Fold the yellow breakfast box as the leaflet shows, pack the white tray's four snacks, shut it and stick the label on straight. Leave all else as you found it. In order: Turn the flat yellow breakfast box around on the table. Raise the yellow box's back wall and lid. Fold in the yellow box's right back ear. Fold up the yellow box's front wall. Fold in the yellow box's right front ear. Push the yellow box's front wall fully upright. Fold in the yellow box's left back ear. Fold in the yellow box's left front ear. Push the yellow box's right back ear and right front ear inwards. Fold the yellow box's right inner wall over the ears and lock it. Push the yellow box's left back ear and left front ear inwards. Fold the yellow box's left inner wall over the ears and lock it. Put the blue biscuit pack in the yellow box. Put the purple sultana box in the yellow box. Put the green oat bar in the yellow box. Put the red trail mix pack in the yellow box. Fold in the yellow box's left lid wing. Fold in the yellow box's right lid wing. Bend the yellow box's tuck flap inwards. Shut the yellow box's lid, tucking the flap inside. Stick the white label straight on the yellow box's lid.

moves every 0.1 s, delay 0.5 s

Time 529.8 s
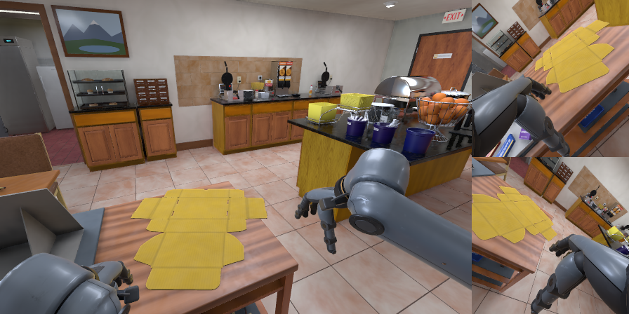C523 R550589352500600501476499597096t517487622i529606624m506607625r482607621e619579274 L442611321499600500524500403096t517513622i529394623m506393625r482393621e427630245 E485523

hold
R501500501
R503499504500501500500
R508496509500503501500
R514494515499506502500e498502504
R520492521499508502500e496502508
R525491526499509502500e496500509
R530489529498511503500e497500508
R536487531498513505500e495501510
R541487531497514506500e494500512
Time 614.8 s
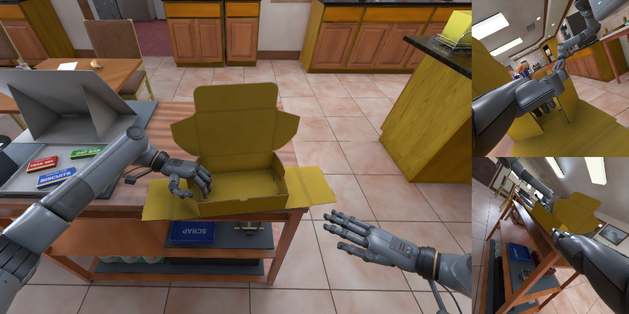C545 R576643304468590529433456560028t558603574i533643596m506653602r478641601e603591192 L473637346542587473411545505000t579428565i525435625m506434626r486434621e402596283 E500545

Lt500500499r500499501
Lt499502504m500500501
Lt499503507r500499502
R502503504500499500500 L500507500t499503507r500500502
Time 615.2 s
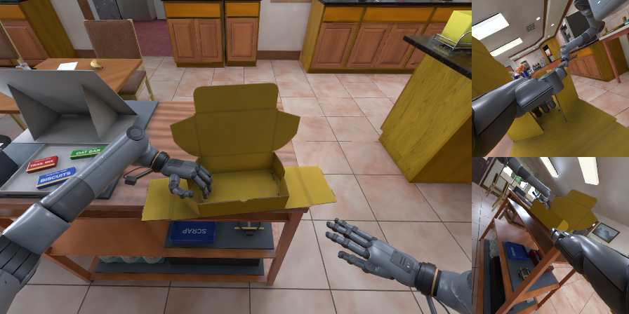C545 R576647302467589532436454562028t558603574i533643596m506653602r478641601e599593189 L474637346543587475411545506000t581425561i525435625m506435624r486435620e402596282 E500545

R505508509500497501500 Lt498503507
R509514516501496501500 L501508501500500501500t498503506
R513520523501494501500 L502509501501500501500
R514522528501493502500 L502509501502500501500t499501502r500501499
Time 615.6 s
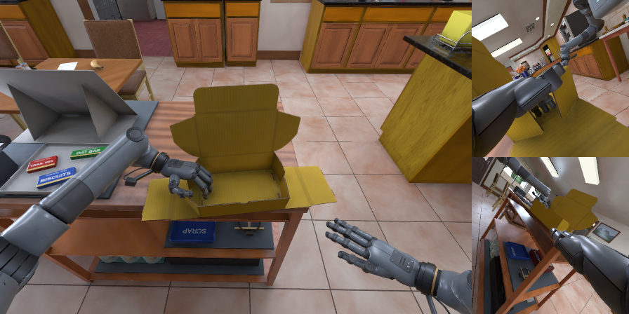C545 R576647302467589532436454562028t558603574i533643596m506653602r478641601e599593189 L474637346543587476411545506000t581424559i525435625m506434623r486434620e402596282 E500545

R511519529501494502500 L502510501502500501500
R507513528500496501500 L502510502502500501500t501498497r500500499
R502507527e507507528 L501510502t501497495r500499499
R499503525e506504522 L501509502502499500500t500496494r500499499
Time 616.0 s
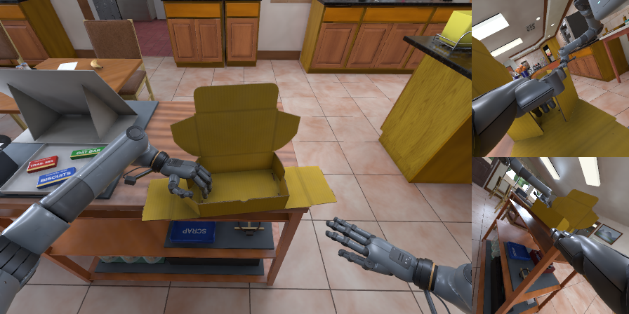C545 R578650305465588532434453559028t558603574i533643596m506653602r478641601e600596194 L473637346543587474411545506000t580427565i525435625m506434624r486434622e402596283 E500545

R498500520 Lm500501500
R498500513 L500508502500500501500t499500500m500502501
L500508502t499503505
Lt499503507m500503502r500501501
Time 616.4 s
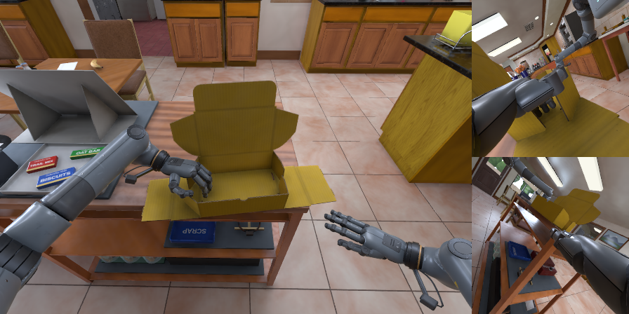C545 R583658318460587529431451552028t558603574i533643596m506653602r478641601e604605213 L473637347542588476411544507000t580426563i525435625m506434624r486434621e403596284 E500545

hold
Lm500501500
Lm500501498
Lm500500498
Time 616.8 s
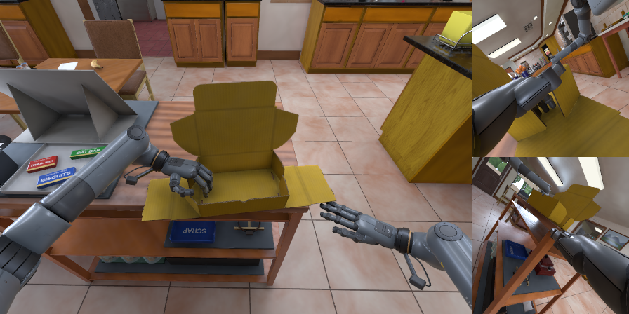C545 R583658325460587529430451552028t558603574i533643596m506653602r478641601e605605217 L474637348542588479411544508000t580423558i525435625m506434624r486434620e402596283 E500545

Lm500501497
Lm500500499
Lm500500501
R500496503
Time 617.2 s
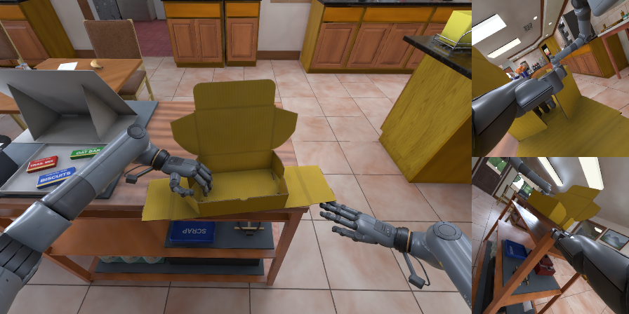C545 R583658325460587529431451552028t558603574i533643596m506653602r478641601e605605217 L474637348542588478411545508000t579425563i525435625m506434625r486435621e403596284 E500545

R500490505500499500500
R500480506500498499500
R500471507500497499500 Lm500500501
R500465508499495498500 Lm500499501
R499464509498491498500m500501499 Lt500501501m500499502
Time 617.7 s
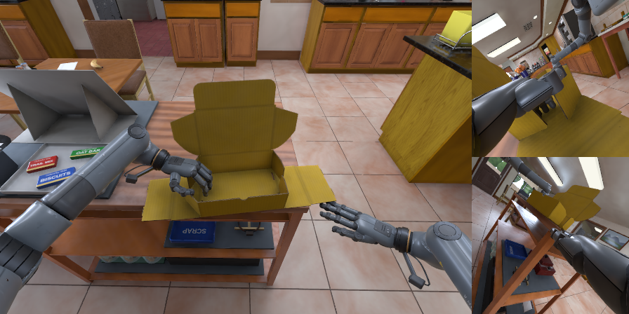C545 R582658325460587529431451553028t558603574i533643596m506653602r478641601e605605217 L474637348541588478411544508000t579425563i525435625m506435624r486435621e403596284 E500545

R497465511498487498500 Lr500499499
R494466514498484498500m500502498e515486532 Lt501500500
R490468517499483497500m500502497e513486537
R486470518499483497500m500503497 Lt501499499m500500501r500500501
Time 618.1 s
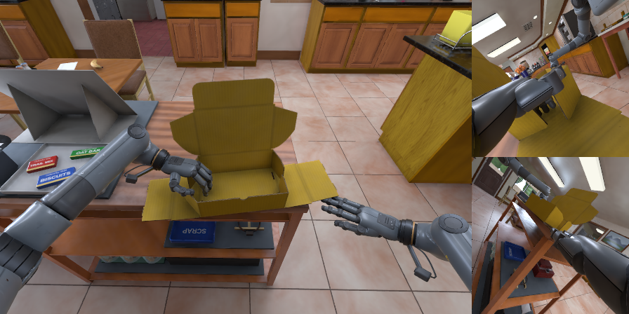C545 R582648327461588528428452550028t558603574i533643596m506652602r478642601e609602219 L474637348542588478411544508000t579425563i525435625m506435624r486435621e403596284 E500545

R482474519498483498500m500503496
R479477520499484498500
R476480521500484497500
R474482522500484497500m500503496 Lt500501501m500499502
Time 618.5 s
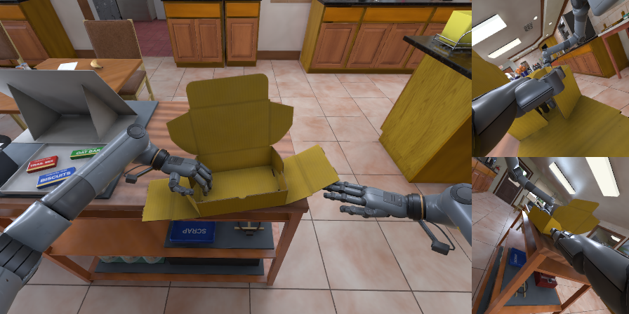C545 R581635330460590519419456538027t558603574i533643596m506651603r478642601e614598228 L473637349542588478411545508000t579426563i525435625m506434624r486434620e403596284 E500545

R477487519499487498500 Lt499501503m500498502
R482492514499491499500m500504494
R489496508500495499500m500504494
Rm500504494 Lt500500501m500500499
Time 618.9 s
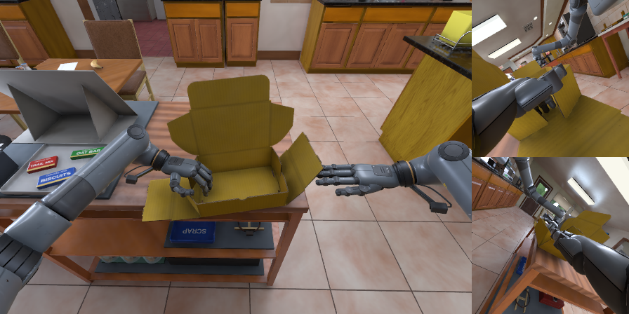C545 R573622338461592506409460514027t558603574i533643596m506651604r478642601e616593251 L474637348542588479411545508000t580425562i525435625m506435624r486434621e403596284 E500545

Rm500504494
Rm500504493
Rm500504493 Lm500501500
Rm500501499 Lm500501501r500500499
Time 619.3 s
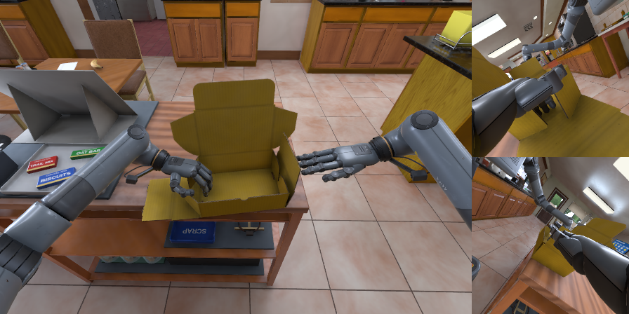C545 R564617345463593499407463498028t558603574i533643596m506652603r478642600e613592263 L474637348542588478411544508000t580425563i525435625m506434625r486434621e403596283 E500545

Rt506497502i500497503 Lt500501502r500501499
Rt521476515i499489512m500495506r500500499
Rt519446533i498480518m500476517r501489509 Lt500501501m500500501
Rt493419545i497472521m500465519r502480515 Lr500500501
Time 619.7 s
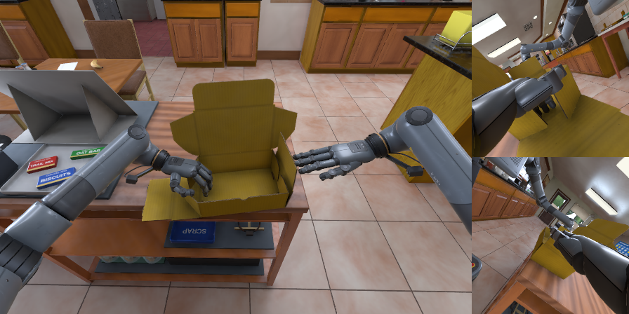C545 R564617345464593499407464497028t558603574i533643596m506653602r478642600e613592264 L474638348542588478411544508000t580424562i525435625m506434624r486434621e403596284 E500545

Rt449407537i497473517m500463515r503470516 Lt500501502m500499501
R500501502t442430519m500476507r502478509
Rt460460502m500486503r501486503 Lt500501503m500498501
Rt485483497m500492502
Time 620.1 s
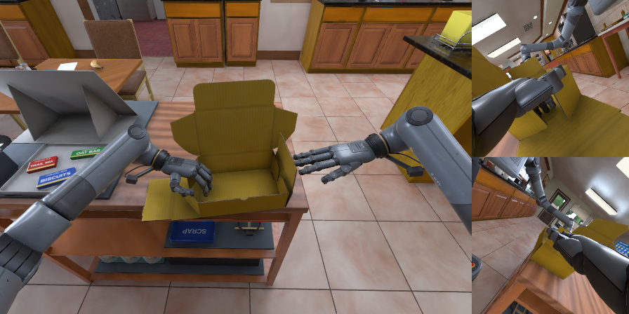C545 R564617345463593499407463497040t575584587i532634607m506647609r479638604e613592263 L474637348542588478411544508000t580424563i525435625m506435624r486435620e403596284 E500545

Rt492494498
hold
Lt501500500m500501500
Rt498508502i500498501m500498500r500497500 Lt501500499
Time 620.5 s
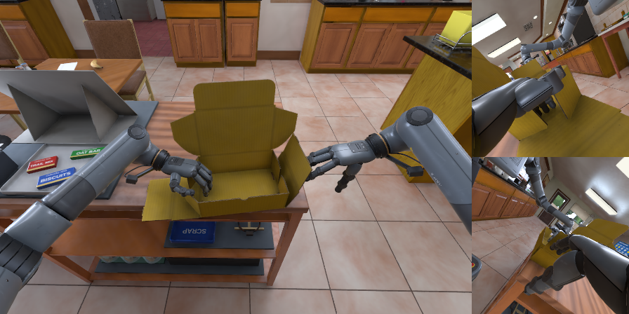C545 R564617345463593499407463498096t529497625i529608623m506610624r482609621e613592264 L474637348542588478411544508000t579425563i525435625m506435624r486435621e403596284 E500545

R498499502t499512502i499493502m500494500r501492500
R496498502500499500500i499488501m500490499r501487500 L501509498
R493496503t500510500i499489500m500490499r501487500 Lt500500501r500499499
R491495503500499500500t500510500i499492499m500489500r501487500 Lt500501503m500500501
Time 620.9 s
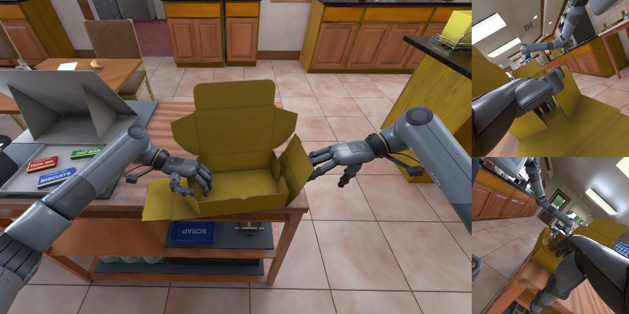C545 R564617345464593499407463498096t518487622i529607623m506604625r482607621e613592264 L474637348542588478411544508000t579424564i525435625m506434625r486435621e403596284 E500545

R490494503500499499500t500510500i499492499m500490500r501494500
R490494503500499499500t500505500i500495500m500495500r501494500
R490494503t500504500i500495500m500496500r500496500 L501509497
R490494504500499500500i500499500m500499500
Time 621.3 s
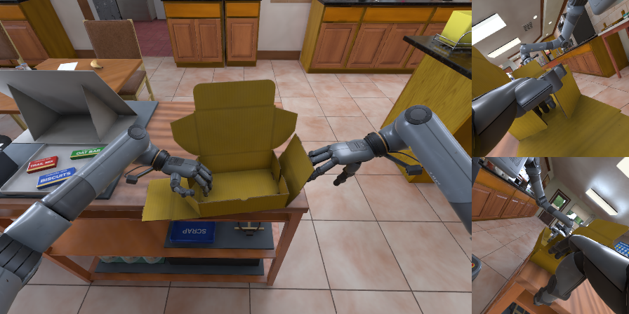C545 R562616346463593499407463497078t517499624i528594626m506594625r483595621e612592264 L474637348542588479411544508000t580424562i525435625m506435624r486435621e403596283 E500545

R490494504500498500500t500510499i500495500m500497499
R490494503t501519498i499489500m500494499 Lt500500501m500499500
R491494503499499499500t500499500i500498500m500501500
R491493503500499499500m500502501
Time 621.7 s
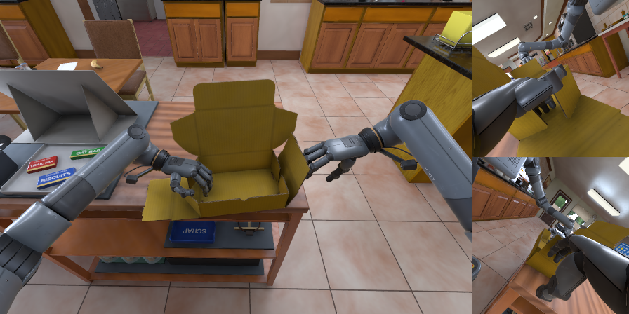C545 R559613346464593499407464495062t517508624i527587625m506586625r484587621e612591266 L474637348542588478411544508000t580424563i525435625m506435624r486434620e403596283 E500545

R490494503500499500500m500505501 Lt500501502m500499501
R490494503500499500500 Lt500502503
R490494503500499499500m500503500 Lt500502504m500500502
R490494503500499499500
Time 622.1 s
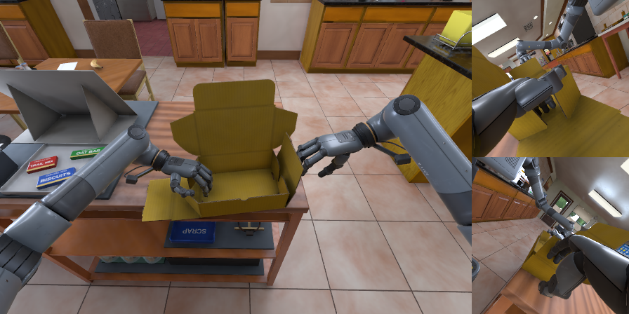C545 R554610347465594497407465494043t517521623i526579625m506580624r484585621e610591270 L474637348542588478411544508000t580424563i525435625m506434624r486434620e403596283 E500545

R491495503500499500500
R494497503500499500500
R497498502
Lt501499499m500500499
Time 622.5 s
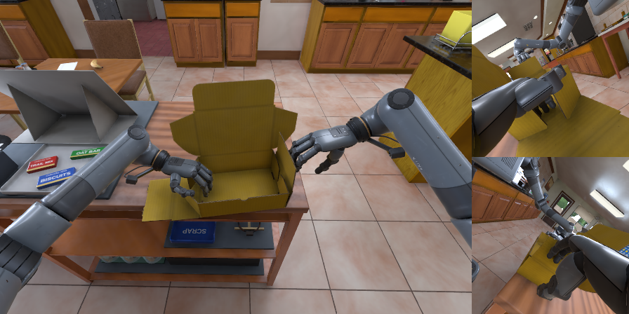C545 R551607348466594497406466492057t517510624i527584625m506584625r484585621e610590272 L474637348542588478411544508000t580424563i525435625m506434624r486434620e403596283 E500545

Lt501499498m500500498
Rm500501500 Lt501499497
R500501501 Lm500500499
Lt500501502
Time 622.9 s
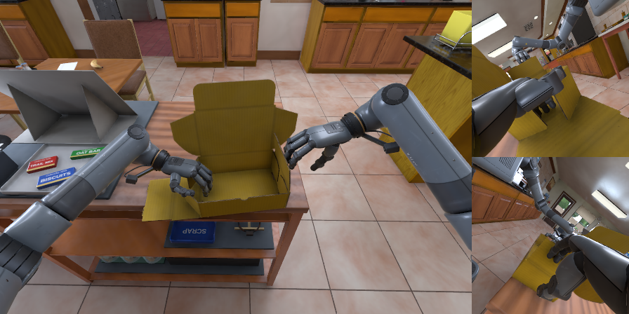C545 R547605349466594497406466491058t517510624i527584625m506585625r484585621e608590274 L474637348542588478411544508000t580425564i525435625m506435625r486434620e403596283 E500545

Rm500500499 Lt499502505m500500502
L500508499499500500500
L500508499t499501503
Lt499501503m500501501
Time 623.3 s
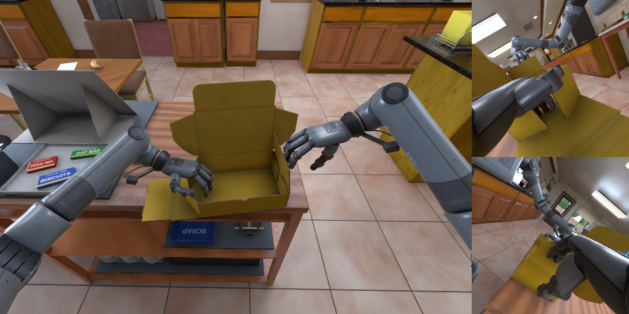C545 R547605349466594497406466491058t517509624i527584625m506585625r484585621e608590274 L474638348542588478411544508000t581423561i525435625m506434623r486434620e403596283 E500545

Rm500500501 Lt499501503m500501501
R499501501 Lt499501504
R495501502 Lt499502504m500501501
R489501504500499500500
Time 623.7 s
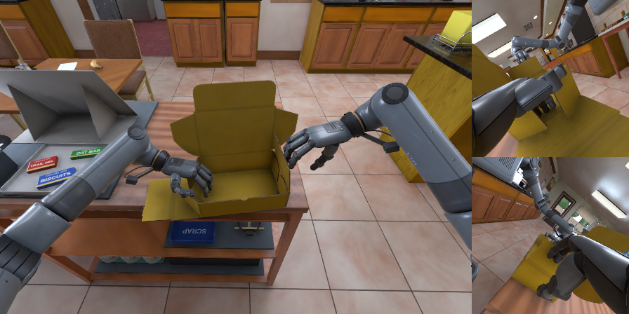C545 R547605349466594497406466491058t517509624i527584625m506584624r484585621e608590274 L474637348542588478411544508000t581424563i525435625m506434625r486434620e403596283 E500545

R483503506
R479505507502499499500m500501500e494500509
R478508507505500497500m500502500
R479510508507501495500
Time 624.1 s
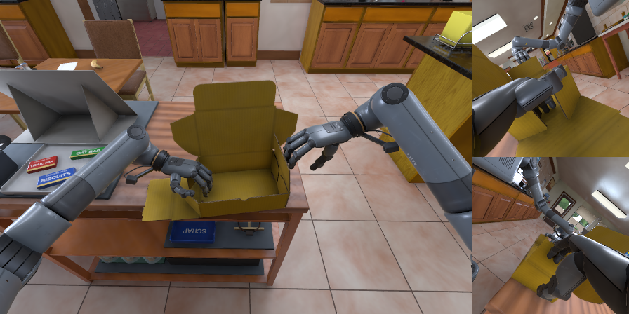C545 R547605349466594497406466491058t517509624i527584625m506584625r484585621e608590275 L474637348542588478411545508000t580424564i525435625m506435625r486434620e403596283 E500545

R481514508508501495500m500501500
R483517508508500495500i500503500
R487520509508501495500m500499500
R490521509509501494500i500503500
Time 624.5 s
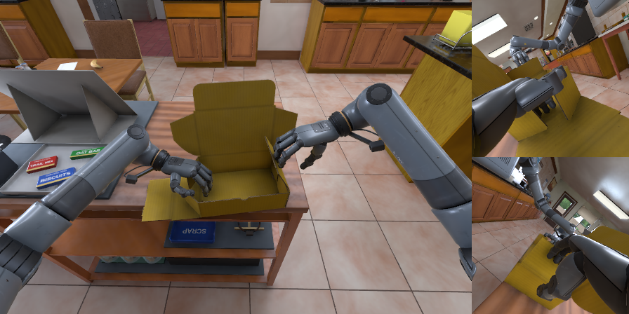C545 R539607352468595500406468488057t517509624i527582625m506584625r484585621e605590278 L474637348542588477411545507000t580425565i525435625m506435625r486434620e403596283 E500545

R494523509509501494500
R496523509508502493500
R498522509505503488500
R498519507501504484500i500499501
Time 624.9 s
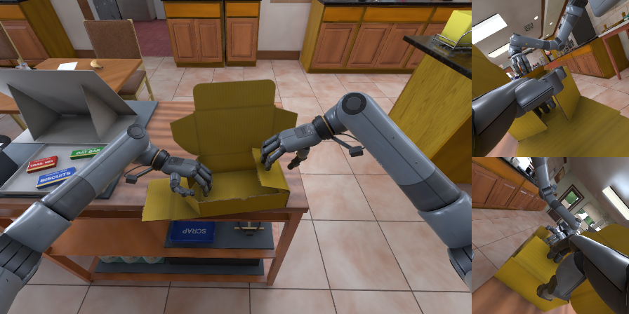C545 R533612355474596509404476486058t517509624i527583625m506585625r484585621e604591279 L474637348542588477411545507000t579425565i525435625m506435625r486434620e403596284 E500545

R498518505499504483500i500498501
R498519503498503484500
R498516501498502487500i500497500
R499511501499502492500
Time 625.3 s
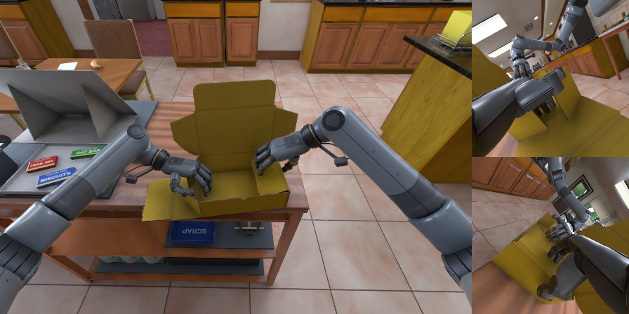C545 R530621359485597521402487486059t517509624i527586624m506584625r484585621e602593279 L474637348542588477411545507000t579425565i525435625m506435625r486434620e403596284 E500545

R500506501500501496500
hold
hold
R501501501t500503500i500497500r500497500
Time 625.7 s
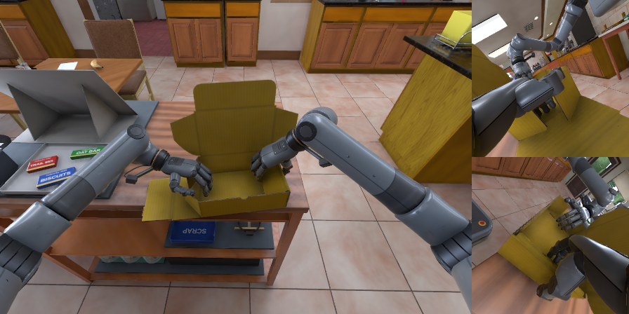C545 R530629360511598519401512491059t517509624i527585625m506584625r484585621e599591285 L474637348542588477411545507000t579424565i525435625m506435625r486434620e403596283 E500545

R502501501t500505500i500496500r500495500
R504502501i500496500
R505502501t500500499i500500499r500495500
R505501502t501511499i500493499m500495499
R505501502t502523496i499486498m500492499
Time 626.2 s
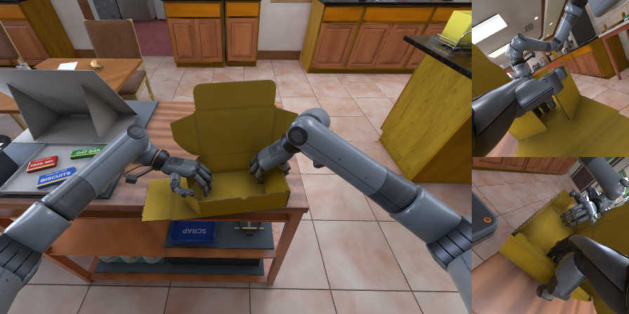C545 R530630360514597519402516492058t517509624i527583625m506584625r484585621e598591285 L474637348542588477411545507000t579425565i525435625m506434626r486434620e403596283 E500545

R505501502t503532493i498480497m500490498
R505500502i499483497
R504500502t502523492i499481496m500488498r500495500
R502500501t502520493i499487497m500489499r501490500
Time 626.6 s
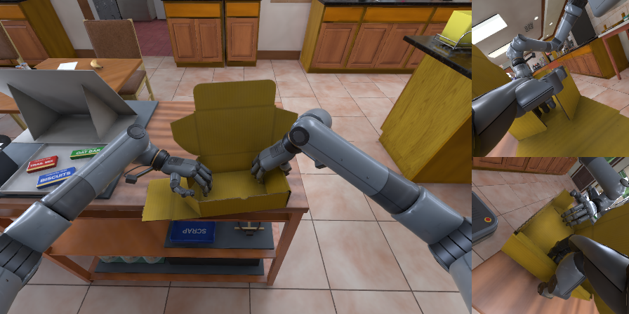C545 R532631360514597519402516492053t517513623i527582625m506584625r485579621e599591285 L474637348542588477411545508000t579425565i525435625m506434626r486434620e403596283 E500545

R502500501t502518493i499488497m500490499r501489500 Lt501499497m500499499
R501500500t502517494i499490498m500493500r501490500 Lt501498496m500498498
R501500501t502517493i499488496m500494499r501493500 Lt501497495
R502500501t502517493i499486496m500494499r501494500
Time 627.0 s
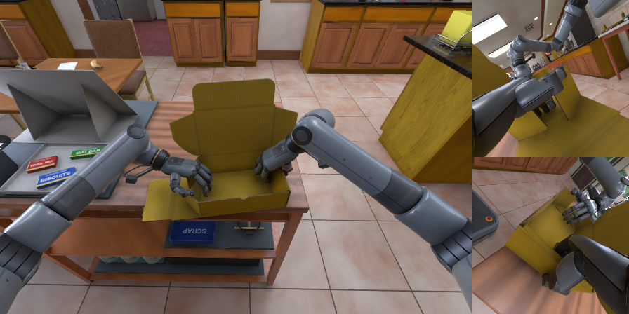C545 R534631360514597519402516492021t518533621i525567623m506575623r485578621e600591284 L474637348542588477411545508000t579425565i525435625m506435625r486434620e403596283 E500545

Rt502518492i499484495m500493498r500495500 Lt500500501m500500501r500501501
R502501501r500495498 Lt500502505m500502502r500502502
Rt502519491i499483494m500492498r500495498
Rt503520491 Lr500501500
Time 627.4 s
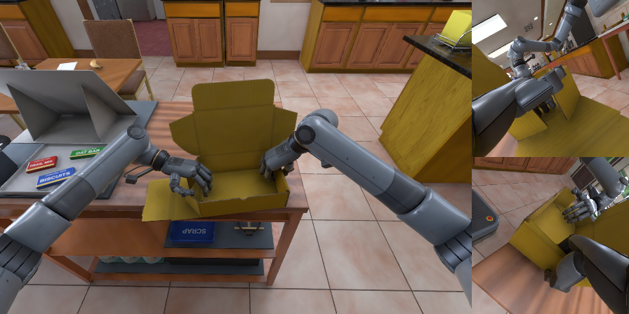C545 R536631360514597519402516492005t518541619i525562623m506564622r486567621e600591283 L474637348542588477411545508000t580424562i525435625m506434624r486434620e403596283 E500545

Rt503521491i499483494 Lt499502504r500501498
Lt499502505m500502500
Rm500492497 Lt499503505m500503500
hold
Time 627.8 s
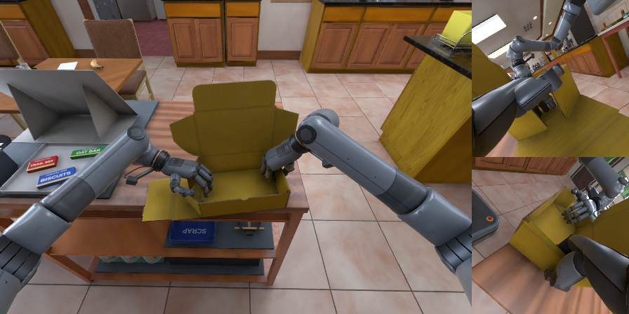C545 R536631360514597519402515492004t517541620i525561624m506562623r486562621e601590283 L474637348542588479411545508000t581423562i525435625m506434624r486434622e403596283 E500545

Lm500504499r500499501
hold
R502501502501500500500
R501500502504500501500m500491496
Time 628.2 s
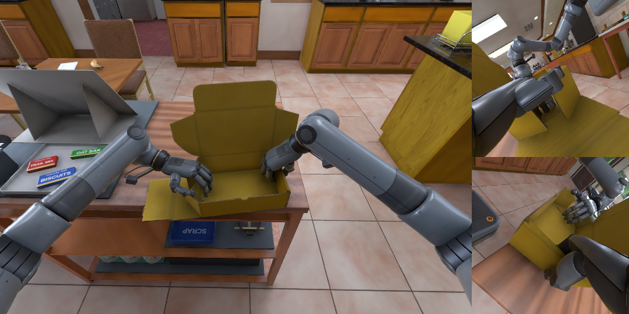C545 R536631360514597519402515492004t517541621i525561624m506562623r486562621e601590283 L474637348542588478411545508000t580424564i525435625m506434625r486435620e403596283 E500545

R501501501508500502500
R501501500514500503500
R500501499518500504500t503522490i499482494m500489496
R500501499520499504500
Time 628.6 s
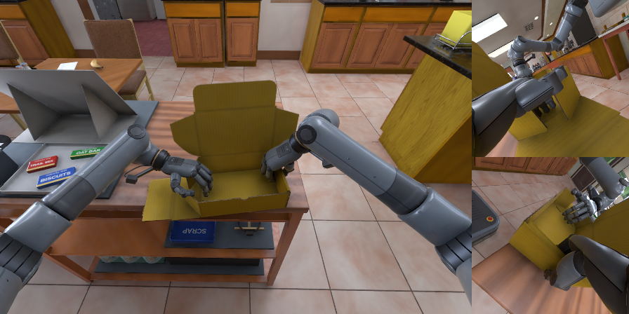C545 R536631360514597519402515492004t517541621i525561624m506562623r486562621e601590283 L474637348542588477411545507000t580425565i525435625m506435625r486434621e403596284 E500545

R499501499520499504500
R499501500517499504500
R499501500512500503500
R499501501507500501500t505525488i499486494r500499500
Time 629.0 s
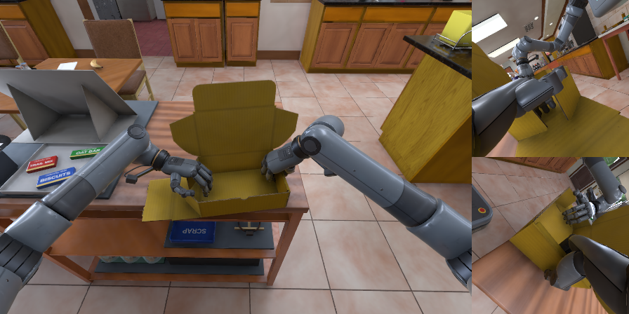C545 R535631360509593536401512494004t517540621i525560624m506561623r486562621e605593276 L474637348542588477411545507000t580425565i525435625m506435625r486434621e403596284 E500545

hold
hold
hold
hold
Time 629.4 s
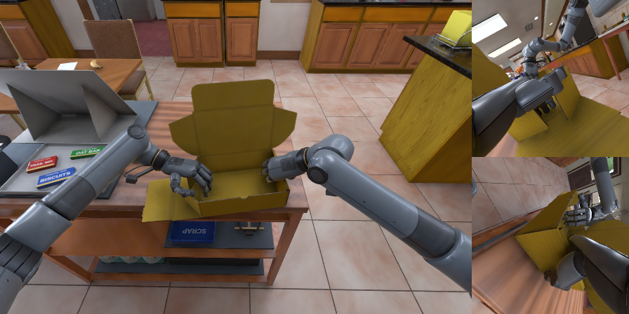C545 R535631360504582557400509495004t516539622i525558624m506560624r486560620e608597266 L474637348542588477411545507000t580425565i525435625m506436624r486434621e403596284 E500545

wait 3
R498502501502500500500t505519492i499490496m500492495
R498504501504500500500t505515494i500492498m500493496r500499500
R498507500506500501500t504512495i500494498m500494496
R498509499507500501500t504511496i500496499m500496497r499500500
R498512499508500501500t503510497m500496498r500498499
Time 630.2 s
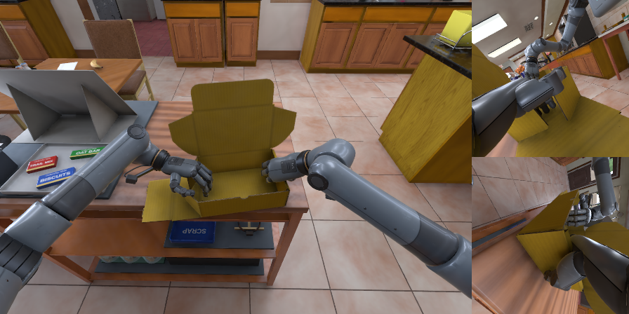C545 R535631361504581559400509495004t516539622i525558624m506560624r486561621e608597265 L474637348542588477411545507000t580425565i525435625m506436624r486434621e403596284 E500545

R498515499507500501500t503510498m500497499
R498517498506500501500t501511496i500495498m500500501r500499500
R499519498506500500500t501511496
Ri500496499
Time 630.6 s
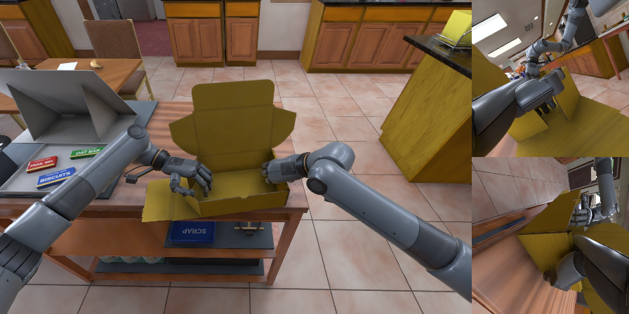C545 R534631361504578563400508496004t517537622i525558624m506559623r486560621e608598263 L474637348542588477411545507000t579425565i525435625m506436624r486434621e403596284 E500545

hold
Rt502511497r500499500
hold
R499518499505500501500t502513496i500495498m500499500 L501509500t501499497m500497500
